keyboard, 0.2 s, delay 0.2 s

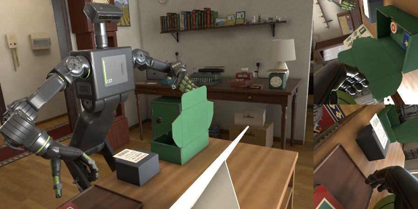R -261 388 659, 30 90 -31, 61 7 79, 92, tips 15 -7 125, 21 100 125, 4 100 125, -13 100 122, -27 100 105. L 171 272 1235, 70 48 -53, 60 0 80, 57, tips 15 -10 124, 21 -83 125, 4 -82 125, -12 -83 122, -27 -85 109. Base. Camera 490, -2 25 97, 100 7 0

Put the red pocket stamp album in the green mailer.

R> a4 f8 s5 x1 L> x1
